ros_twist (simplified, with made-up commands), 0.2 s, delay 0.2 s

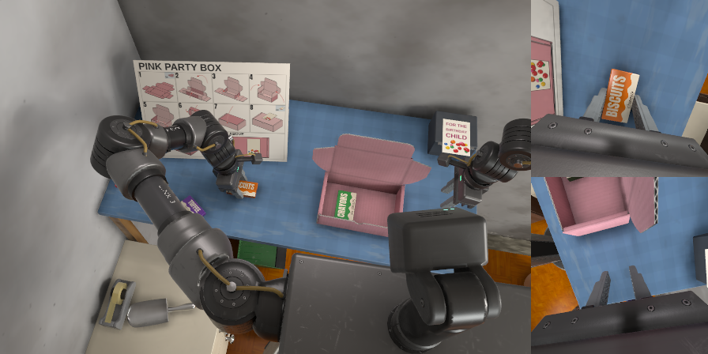R 475 -187 111, 1 21 -98, 100 -6 0, 34. L 471 361 16, -1 -22 -97, -100 3 0, 44. Base. Camera -80 164 1194, 45 10 -89, 16 -99 -3

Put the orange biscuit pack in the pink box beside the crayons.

right_twist: {linear: {x: 0.000, y: 0.000, z: 0.000}, angular: {x: 0.00, y: 0.00, z: 0.00}}
right_gripper: {position: 0.034}
left_twist: {linear: {x: -0.007, y: -0.081, z: 0.163}, angular: {x: 0.00, y: 0.00, z: -0.01}}
left_gripper: {position: 0.038}
cmd_vel: {linear: {x: 0.000, y: 0.000}, angular: {z: 0.00}}
